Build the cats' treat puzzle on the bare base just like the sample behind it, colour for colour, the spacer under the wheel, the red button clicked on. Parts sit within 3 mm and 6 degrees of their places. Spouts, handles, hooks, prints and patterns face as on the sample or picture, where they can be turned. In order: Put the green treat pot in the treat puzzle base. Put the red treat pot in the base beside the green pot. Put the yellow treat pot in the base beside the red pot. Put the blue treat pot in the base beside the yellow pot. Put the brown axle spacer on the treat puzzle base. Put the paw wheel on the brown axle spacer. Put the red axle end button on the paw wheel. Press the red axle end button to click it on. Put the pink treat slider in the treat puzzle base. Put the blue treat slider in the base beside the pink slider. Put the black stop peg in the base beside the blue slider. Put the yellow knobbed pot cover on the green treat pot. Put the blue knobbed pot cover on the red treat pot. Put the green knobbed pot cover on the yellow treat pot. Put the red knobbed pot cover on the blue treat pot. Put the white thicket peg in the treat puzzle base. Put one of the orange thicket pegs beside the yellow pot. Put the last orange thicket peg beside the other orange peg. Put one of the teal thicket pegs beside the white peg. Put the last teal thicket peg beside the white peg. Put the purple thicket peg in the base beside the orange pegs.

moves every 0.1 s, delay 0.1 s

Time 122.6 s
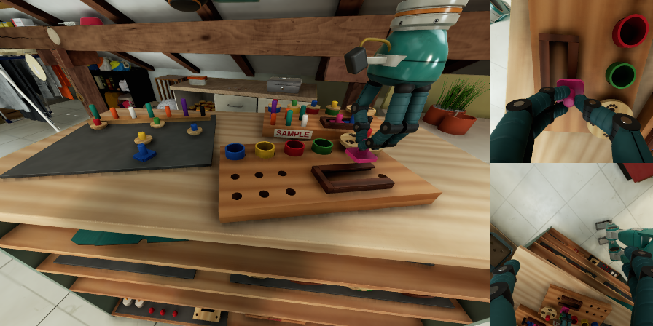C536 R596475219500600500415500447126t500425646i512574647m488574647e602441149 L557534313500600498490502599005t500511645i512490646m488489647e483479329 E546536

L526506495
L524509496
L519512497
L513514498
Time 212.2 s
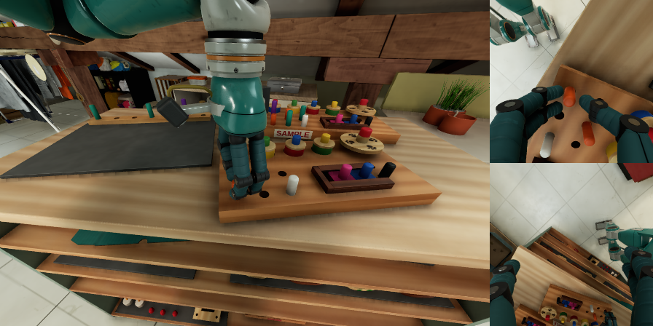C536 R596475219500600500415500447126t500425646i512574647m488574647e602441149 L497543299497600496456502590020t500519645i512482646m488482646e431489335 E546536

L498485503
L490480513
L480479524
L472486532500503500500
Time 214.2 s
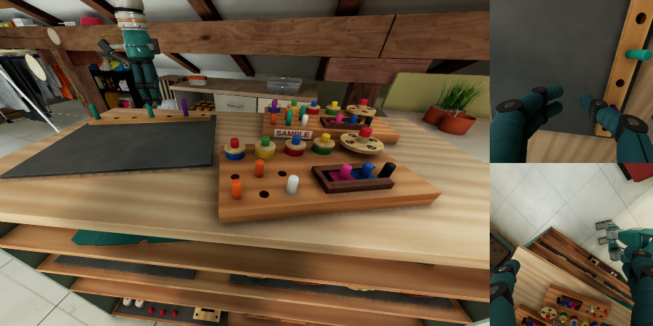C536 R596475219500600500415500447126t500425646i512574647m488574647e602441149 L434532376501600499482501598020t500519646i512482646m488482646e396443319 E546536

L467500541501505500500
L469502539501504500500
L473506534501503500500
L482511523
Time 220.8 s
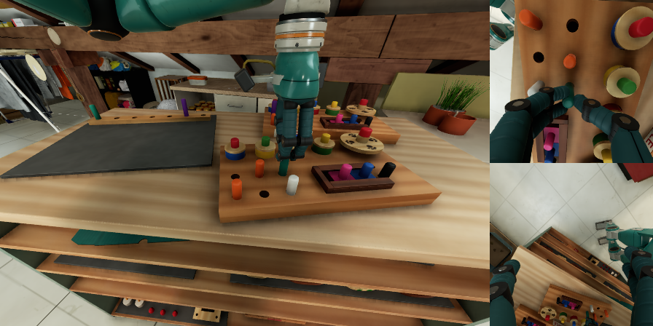C536 R596475219500600500415500447126t500425646i512574647m488574647e602441149 L518540314502600495490505599004t500510645i512490646m488489646e444488337 E546536

hold
hold
L500502500t500494498i500504499m500505499
L500500500t500499500i500501500m500501500
Lt500501500i500499500m500499500
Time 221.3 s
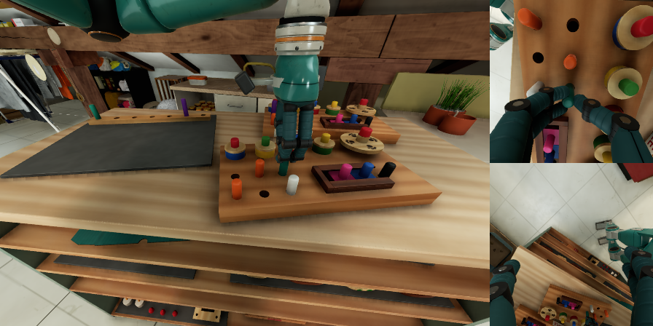C536 R596475219500600500415500447126t500425646i512574647m488574647e602441149 L518540314501600495490505599006t500511646i512489646m488488647e444488337 E546536

Lt500503500i500498500m500497500
Lt500504499i500496499m500496499
Lt500507500i500494500m500494500
Li500493500m500494500
Lm500496500
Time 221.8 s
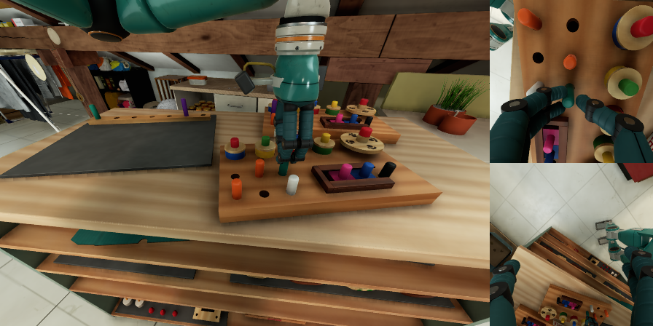C536 R596475219500600500415500447126t500425646i512574647m488574647e602441149 L518540314501600495490505599016t500517645i512485646m488483646e444488337 E546536

Li500498500m500499500
L501499500m500501500
L501494500
L500488499
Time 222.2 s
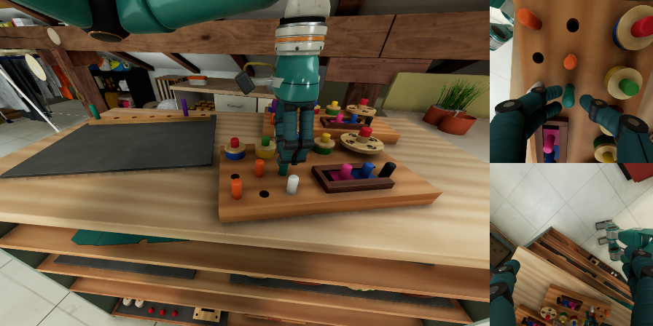C536 R596475219500600500415500447126t500425646i512574647m488574647e602441149 L518539314501600495490505599021t500519646i512481646m488481646e445488337 E546536

L500487497502500501500
L501489494506500501500
L501494489510500502500e516494501
L502498486511500502500e521492501
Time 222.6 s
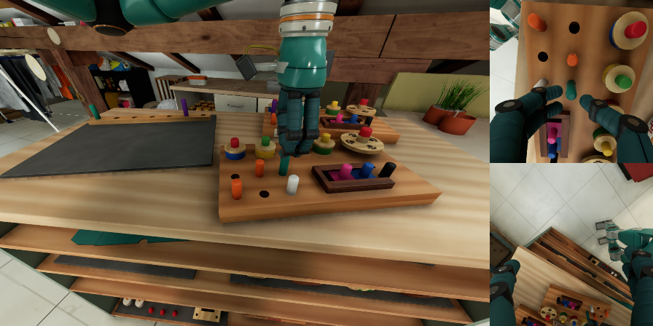C536 R596475219500600500415500447126t500425646i512574647m488574647e602441149 L518534312500600502490498599021t500519646i512481646m488482646e449485337 E546536

L502501489509500501500e518492501
L501503493506500501500e512494500
L499507497e505499499
L498511498e500503499
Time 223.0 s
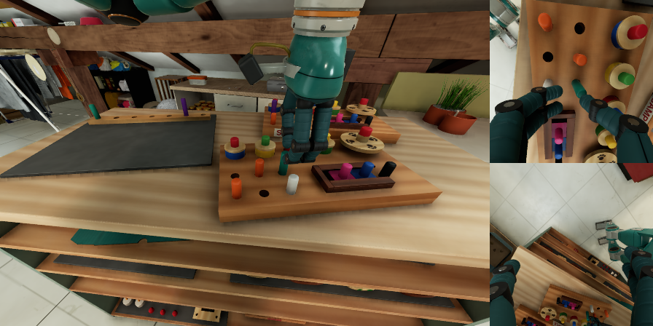C536 R596475219500600500415500447126t500425646i512574647m488574647e602441149 L519535308498599514490486598021t500519646i512481646m488482646e454483337 E546536

L498513498e499506499
L499512498500500500500e498506498
Le498507498
hold
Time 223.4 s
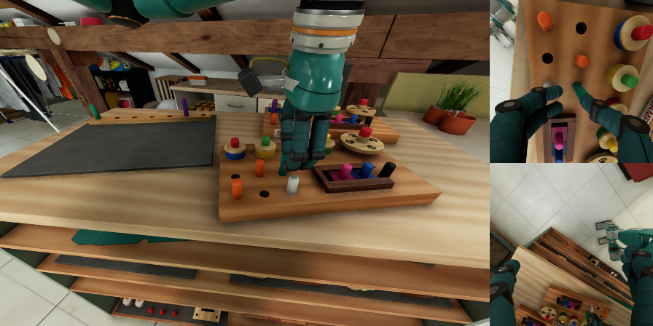C536 R596475219500600500415500447126t500425646i512574647m488574647e602441149 L519538308499599516490484598022t500520645i512481646m488482646e454484337 E546536

hold
hold
L498509499t500498501
L498506499
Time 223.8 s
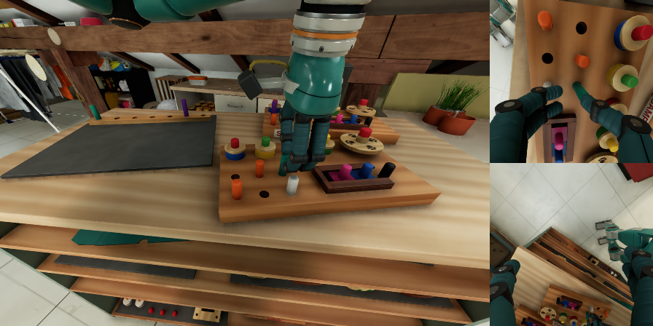C536 R596475219500600500415500447126t500425646i512574647m488574647e602441149 L519537308499599517490483598022t500520645i512481646m488482646e455484337 E546536

L499502499t500498502
L499497500
L500493500
L501491501
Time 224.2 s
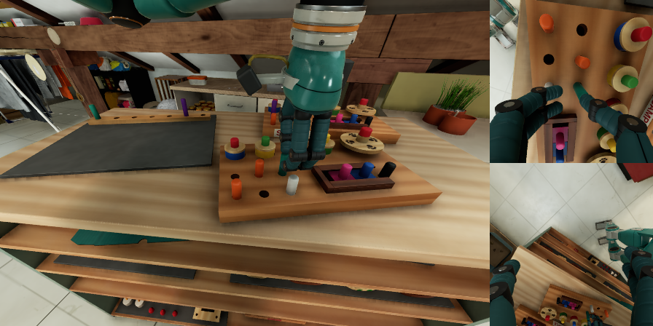C536 R596475219500600500415500447126t500425646i512574647m488574647e602441149 L518536307498599515490485598020t500519646i512481646m488482646e454483337 E546536

L501493501t500500499
Lt500501499
hold
hold
L502503501
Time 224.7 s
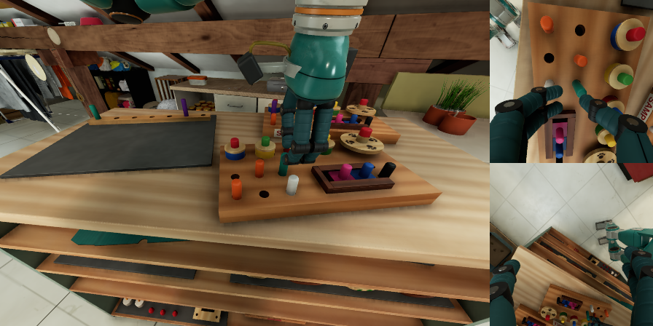C536 R596475219500600500415500447126t500425646i512574647m488574647e602441149 L518534308498599514490485598021t500519646i512481646m488482646e454482337 E546536

L503506502
L502508501
L501508500
L500508500
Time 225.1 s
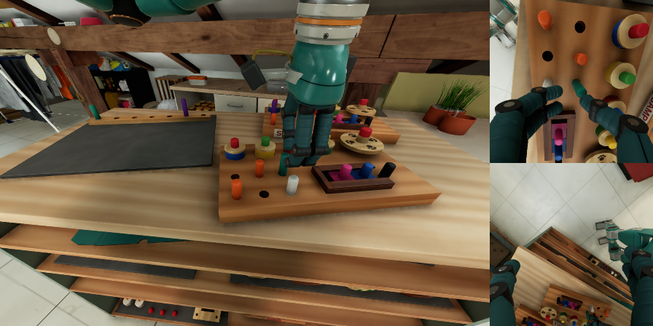C536 R596475219500600500415500447126t500425646i512574647m488574647e602441149 L519536308498599514490486598021t500519646i512481646m488482646e455484337 E546536

L499508500
L498506498
L497505497
L496505498
